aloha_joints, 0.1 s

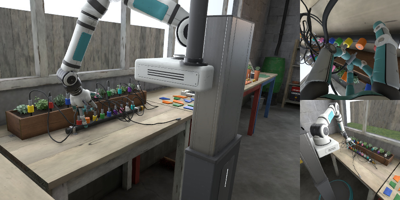R joints -34 58 99 -53 48 60, 537 147 94, 21 -58 -79, 94 34 0, 10, tips 0 -13 132, 89 -29 145, 7 12 132, -7 11 132, -89 -29 145. Torso joints 872. Base. Camera -383 826 455, 59 -77 -25, -78 -62 5
[-0.601, 1.014, 1.732, -0.927, 0.836, 1.040, 0.06, 0.000, -0.013, 0.132, 0.089, -0.029, 0.145, 0.007, 0.012, 0.132, -0.007, 0.011, 0.132, -0.089, -0.029, 0.145, 0.872, 0.000, 0.000, 0.000]

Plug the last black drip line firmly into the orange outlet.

[-0.608, 1.032, 1.725, -0.952, 0.845, 1.074, 0.00, 0.000, -0.008, 0.129, 0.089, -0.028, 0.146, 0.006, 0.008, 0.129, -0.005, 0.007, 0.130, -0.089, -0.029, 0.145, 0.872, 0.000, 0.000, 0.000]
